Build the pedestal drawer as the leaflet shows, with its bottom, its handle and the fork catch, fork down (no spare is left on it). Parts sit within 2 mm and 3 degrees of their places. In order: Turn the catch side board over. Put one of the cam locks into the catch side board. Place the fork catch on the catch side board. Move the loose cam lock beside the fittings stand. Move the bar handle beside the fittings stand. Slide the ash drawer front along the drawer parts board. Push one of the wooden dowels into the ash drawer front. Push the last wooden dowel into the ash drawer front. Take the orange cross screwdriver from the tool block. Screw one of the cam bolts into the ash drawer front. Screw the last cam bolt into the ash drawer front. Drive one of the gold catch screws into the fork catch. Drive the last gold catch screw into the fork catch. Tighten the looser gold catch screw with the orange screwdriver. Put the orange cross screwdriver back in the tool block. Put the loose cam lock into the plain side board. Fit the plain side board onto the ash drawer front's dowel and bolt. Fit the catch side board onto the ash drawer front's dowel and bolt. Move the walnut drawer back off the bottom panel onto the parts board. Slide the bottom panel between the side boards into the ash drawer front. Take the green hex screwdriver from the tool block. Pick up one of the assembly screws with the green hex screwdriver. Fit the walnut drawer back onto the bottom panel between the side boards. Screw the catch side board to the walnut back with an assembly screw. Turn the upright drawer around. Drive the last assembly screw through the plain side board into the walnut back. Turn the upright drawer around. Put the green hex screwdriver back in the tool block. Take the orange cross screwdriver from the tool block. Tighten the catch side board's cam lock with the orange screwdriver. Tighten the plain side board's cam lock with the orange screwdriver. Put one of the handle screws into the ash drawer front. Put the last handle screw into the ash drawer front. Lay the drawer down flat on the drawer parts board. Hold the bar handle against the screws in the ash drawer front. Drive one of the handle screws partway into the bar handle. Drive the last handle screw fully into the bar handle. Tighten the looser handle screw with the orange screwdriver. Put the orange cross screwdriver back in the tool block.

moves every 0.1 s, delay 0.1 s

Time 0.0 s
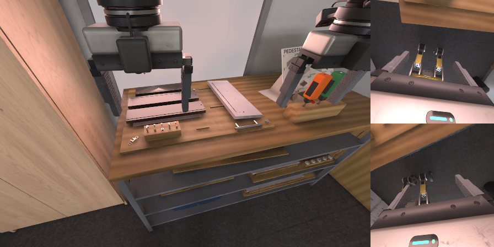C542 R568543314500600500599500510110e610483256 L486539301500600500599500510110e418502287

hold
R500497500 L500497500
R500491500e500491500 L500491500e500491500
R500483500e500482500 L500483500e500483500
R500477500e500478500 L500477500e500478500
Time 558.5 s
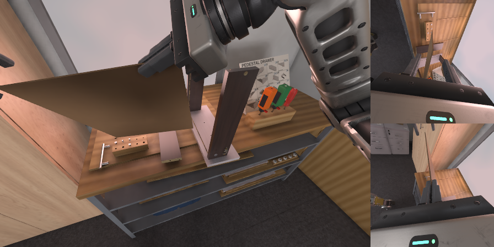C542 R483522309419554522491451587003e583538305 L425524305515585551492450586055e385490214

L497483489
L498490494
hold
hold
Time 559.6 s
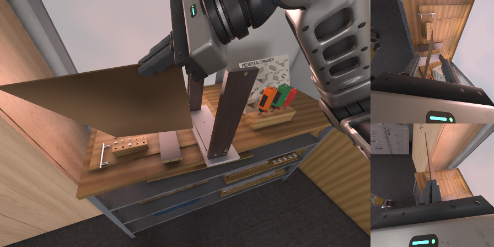C542 R483522309419554522491451587003e583538305 L423517301515585550492450586055e385491210

R500492505500502502500 L494499498501498498500
R499484512500505503500 L487497496502497495500
R497473522499509505500 L476494494504495491500e486529489
R496464530498513506500 L467492492506494488500e483541488
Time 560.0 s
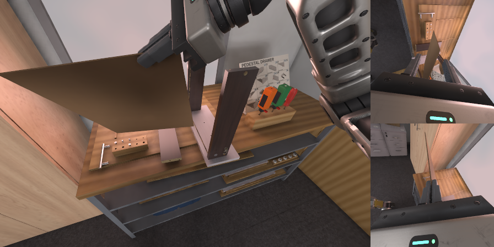C542 R483516315419553527499453588003e581535306 L417516299519582554484448584055e381498207

R497460533498514507500 L464491491506493487500e484545490
R497459533499514508500 L463492491506493487500e491537489
R497458535498515508500 L462491491505492486500e499523482
R498458535498515507500 L461490490505492485500
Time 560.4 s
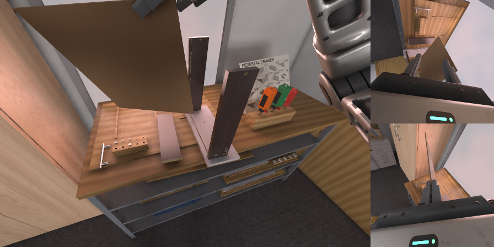C542 R482498330423547542523459588003e575524307 L401512295530571564464447576055e377514201

R497458535498515507500 L465491492504493485500
R497457535498515508500 L474493496503494485500
R498457536498515508500 L494497507503494485500
R499458535498515507500 L516501517502495486500
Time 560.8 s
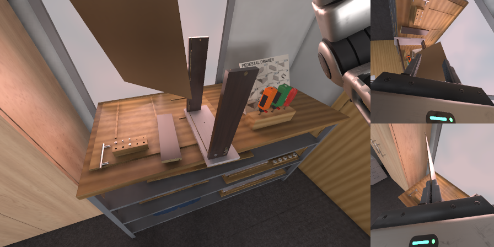C542 R481482343429544555543466583003e568514307 L390509294537561570447452570055e378517197

R503459530498515507500 L532504523501496486500
R509459523498515507500 L539506527500497486500
R521460512498515507500 L543506528499498486500
R531462501498515507500 L543506528499498486500
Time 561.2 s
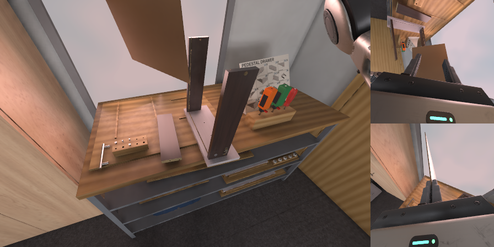C542 R485463355441542569567476571003e558497302 L407511306547550573433466566055e376519203

R538463494498515508500 L543506528499499487500
R540463491499515508500 L544507528499500488500
R540464491499515507500e512477483 L543507528498501489500
R540465491498515506500 L541507527497502489500
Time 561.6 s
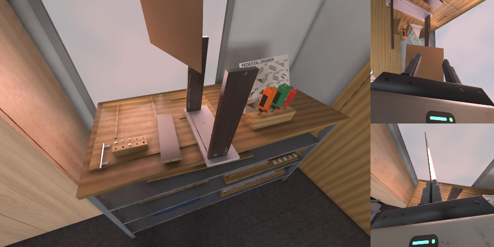C542 R502447352455541580583487554003e562486295 L426515318555543571428481567055e371531224

R540464491498514507500 L541506528497502490500
R540464491499514507500 L544506527496502491500
R537468491499514506500 L544506527496503493500
R532475492499512505500 L543508527496504494500
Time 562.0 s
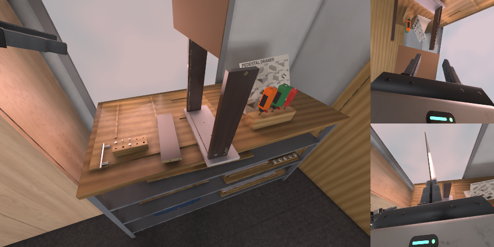C542 R520433348470542585594497535003e561475284 L445517331563539567429495570055e377543250

R521488495500508504500 L542508527496504495500
R512501498501505503500 L542508527496505496500
R506508501 L542509528497505498500
R501508501 L542509528497505499500
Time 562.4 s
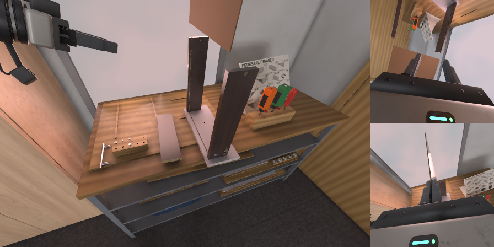C542 R526431347476542587597501526003e562474282 L461521341570539560434503575055e385546265

R499504500 L542508527497505500500
R499500499502500500500 L542508526497506501500
L542509527497506502500
L542509528498505503500
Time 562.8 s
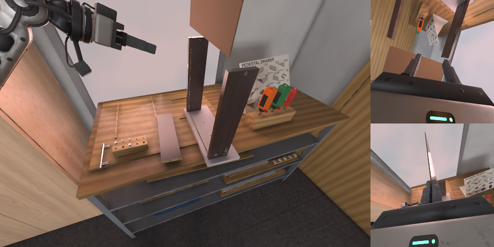C542 R526433347476542587597501526003e565476285 L480525353574543552441506580055e399546281

L541509527499505504500
L540509527500505506500
L538509527500505506500
L536508525500504506500
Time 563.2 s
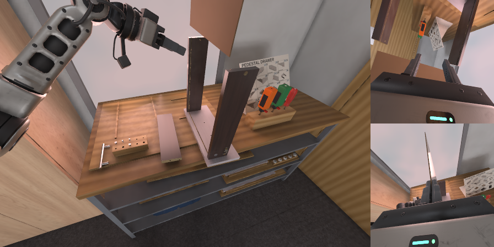C542 R526433347476542587597501526003e565476285 L499529366575549545447504585055e417541292

L527506519500503505500
L517504513501502503500
R499498499502500500500 L507501507
L501500502
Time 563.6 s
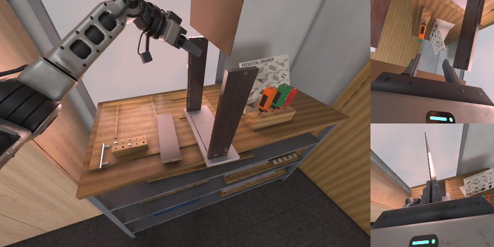C542 R526433347476542587597501526003e565476285 L510531373573554541451500587055e432535297

R500499500
hold
L500500500500500501500
R500503499502499501500
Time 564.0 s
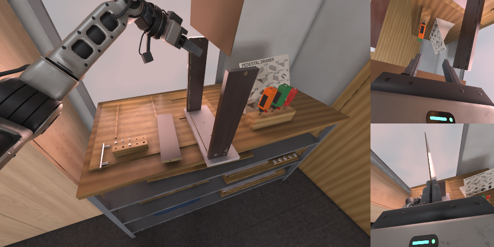C542 R526433347476542588597500526003e565476285 L510531373573554542451500587055e433535298

R499508498 L500500499500500500500
R500512498502500501500
R499514497502500500500
R500513498
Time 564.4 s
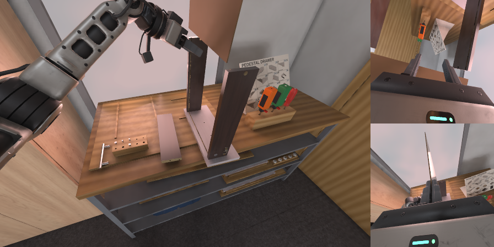C542 R526439346475540588596501527003e570481289 L510531373573554542451500587055e433535298

R500510499
R500506498e508504502
R500503497
R502500497502500501500
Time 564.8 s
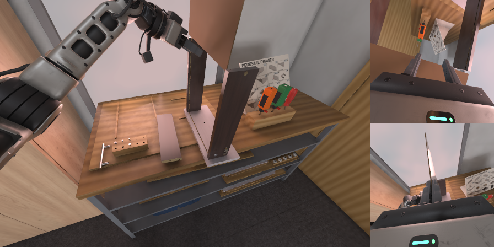C542 R526442345475541588596501527003e572483290 L510531373573554542451500587055e433535298

R503500498
R504499499
R504499500
R504499500
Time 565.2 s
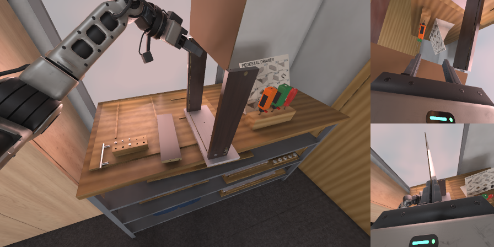C542 R527443345475540588596501527003e574484290 L510531373573554542451500587055e433535298

R504499500
R503498500
R501498499
R498498498
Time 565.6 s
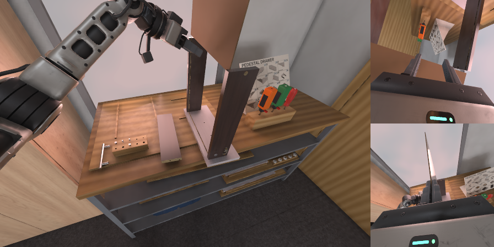C542 R529443345475540588596501527003e575485290 L510531373573554542451500587055e433535298

R496499497
R496499497
R496499498
R497499498
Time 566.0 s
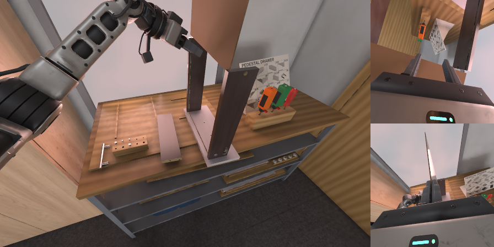C542 R527443344475540588596500527003e575484290 L510531373573554542451500587055e433535298

R499500499501499501500
R501500500
R502501502500499501500
R502500501
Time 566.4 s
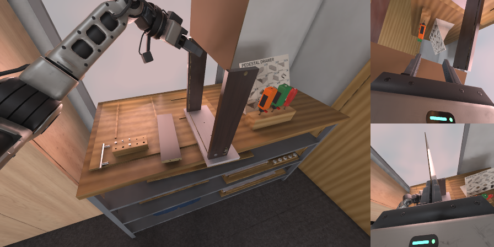C542 R527443344474541588596501528003e575484291 L510531373573554542451500587055e433535298

R501500501
R501499500500501500500
R501499500500502500500
hold
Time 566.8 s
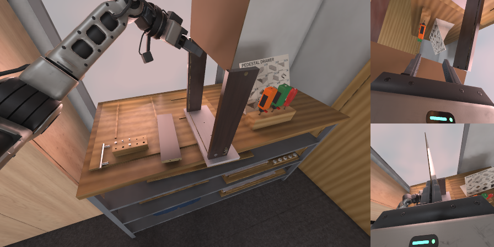C542 R528443345475541587596501527003e575485291 L510531373573554542451500587055e433535298

R500499499500501500500
hold
R500499499500500500500
R500499499500499500500
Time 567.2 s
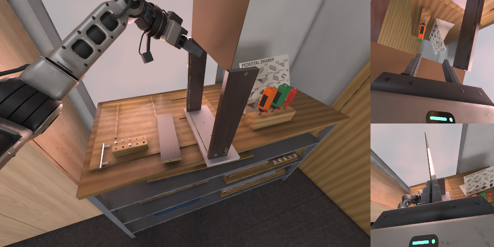C542 R528443345476541588597501526003e574484290 L510531373573554542451500587055e433535298

R499499499500498500500
R499500500499498500500
hold
hold
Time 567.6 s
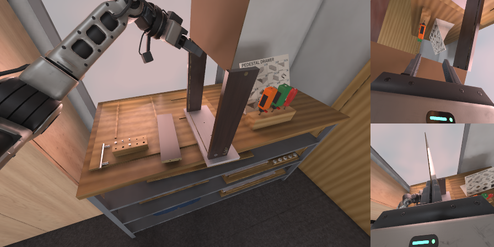C542 R527444345474542587596501528003e574484291 L510531373573554542451500587055e433535298

hold
R501499500499501500500
hold
R500500502499501499500
R499500504
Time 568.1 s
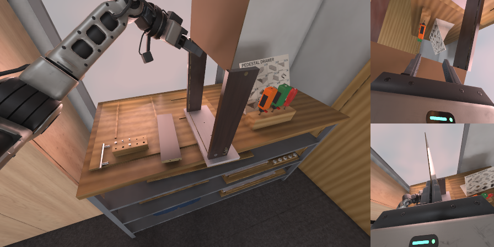C542 R527443346475542587596501528003e574484291 L510531373573554542451500587055e433535298

R498500505
R498501505
R499502504499500500500
hold
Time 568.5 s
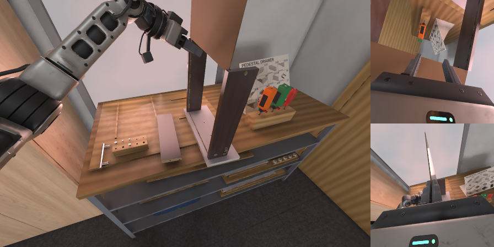C542 R527443347475542587596501527003e573484291 L510531373573554542451500587055e433535298

R500501501
hold
hold
R500499501
R500497501
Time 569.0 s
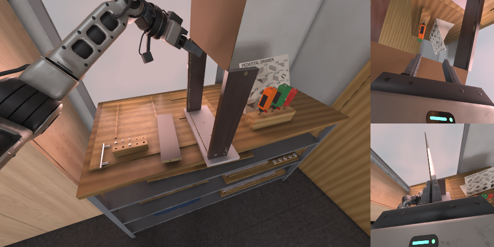C542 R527443348475542587596501527003e573484291 L510531373573554542451500587055e433535298

R500494500
R500490499
R499487498
R498485497
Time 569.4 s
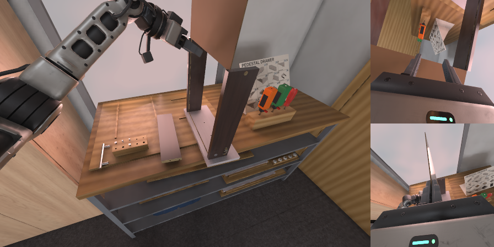C542 R527441348475545586596501527003e570481289 L510532373573554542451500587055e433535298

R498486496503501500500
R498487495
R498490496503500501500
R498493497
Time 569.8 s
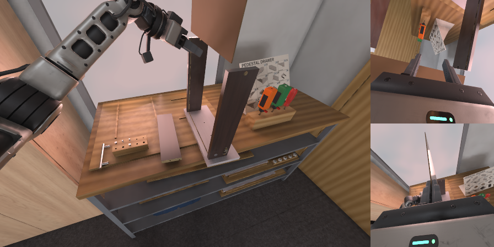C542 R526436346476544587596500526003e566477286 L510531373573554542451500587055e433535298

hold
R500498500502500500500
hold
hold
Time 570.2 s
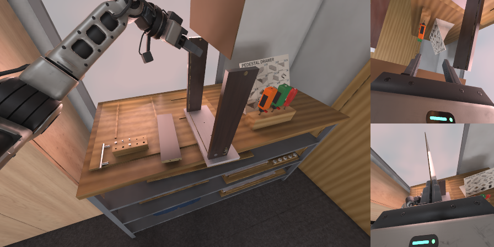C542 R526435346476543587596500527003e566477285 L510531373573554542451500587055e433535298

hold
hold
R500498499
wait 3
R500503500503500501500
R500509499
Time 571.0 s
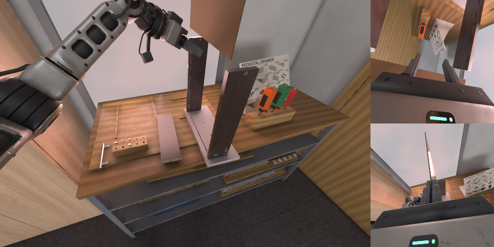C542 R526435346476542587596500527003e566477285 L510531373573554542451500587055e433535298

R501513500503500501500
R501513499
R500510499
R500508499
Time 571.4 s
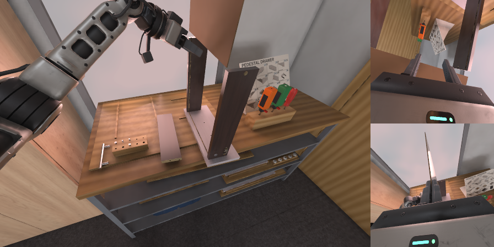C542 R526441345475540588596500527003e572483290 L510531373573554542451500587055e433535298

R500505498
R501502497
R502499497
R503499498
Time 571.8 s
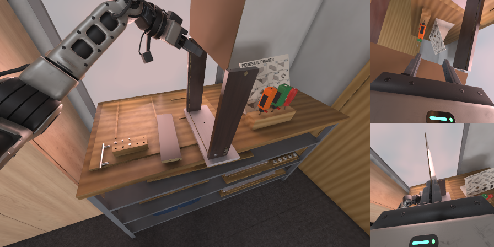C542 R526443345475540588596500527003e573484291 L510531373573554542451500587055e433535298

R504499499
R505499500
R505499500
R504499500
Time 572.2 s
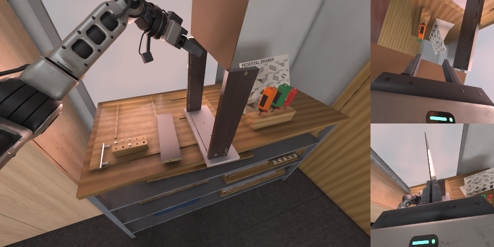C542 R528443345475540588596500527003e574485291 L510531373573554542451500587055e433535298

hold
R499498499
R497498498
R496499497
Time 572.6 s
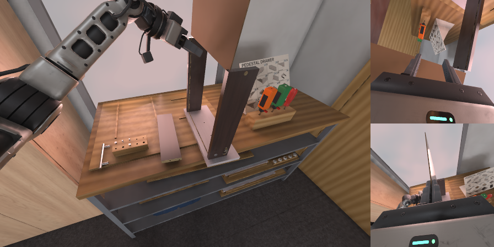C542 R528443344475540588596501527003e574485291 L510531373573554542451500587055e433535298

R496499497
R497499498
R498499499501499501500
R499500499501498501500
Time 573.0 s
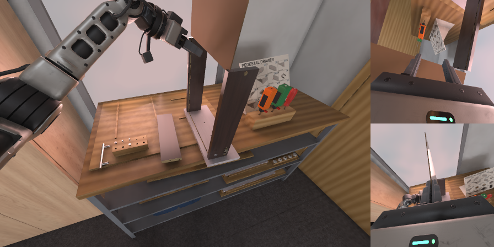C542 R527443344475540588596500527003e574484291 L510531373573554542451500587055e433535298

R501501500e505500499
R502501501500499501500
R502500501 L500499500
R501500501500501500500
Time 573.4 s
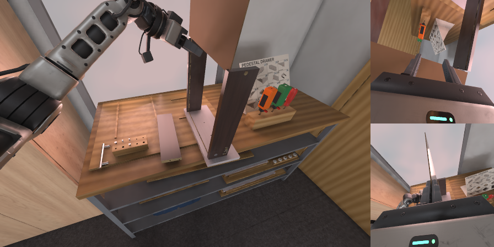C542 R527443344473541587596501529003e575485291 L510531373573554542451500587055e433534298

R501499500
R500499499500501500500
R501499499500501500500
R501499499500502500500
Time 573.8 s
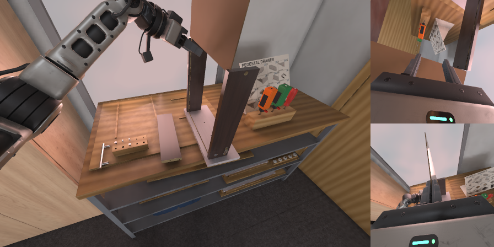C542 R528443344475541588596501528003e575484290 L510531373573554542451500587055e433534298

R500499499500501500500
R499499499499499500500
R499499499499498500500
hold
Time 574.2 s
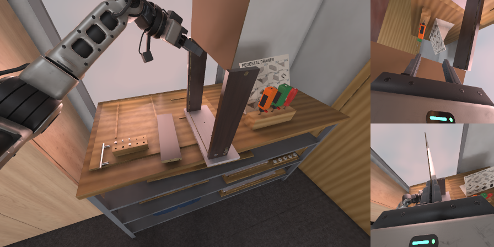C542 R527443344475541587596501528003e574484290 L510531373573554542451500587055e433534298

R500500499499499500500
R500500499499498500500
R500500499499499500500
R500500500499501500500
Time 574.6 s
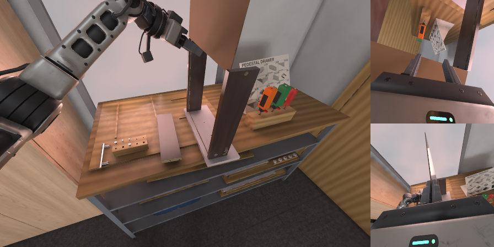C542 R527443345473542587596501529003e575484290 L510531373573554542451500587055e433534298

R500500500
R500499500499501499500
R500499502
R500500503
